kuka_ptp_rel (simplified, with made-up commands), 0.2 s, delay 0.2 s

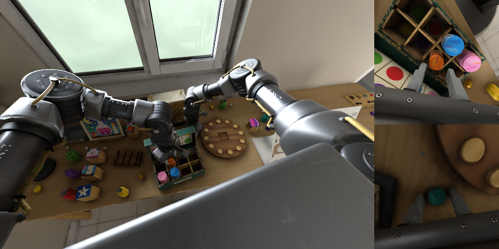R joints 78 20 -121 79 -54 -4 -145, 528 -206 15, 0 0 -100, -90 -44 0, 50. L joints 89 -9 -115 102 -65 -5 -131, 373 -34 122, -2 -1 -100, -49 87 0, 42. Torso joints 802. Base. Head -20 54. Camera 119 -25 728, 55 -20 -81, -34 -94 0

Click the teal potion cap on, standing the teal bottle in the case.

R: PTP_REL {A1 0.07, A2 0.06, A3 0.06, A4 0.02, A5 0.01, A6 0.06, A7 -0.02}
R: GRIP(0.0)
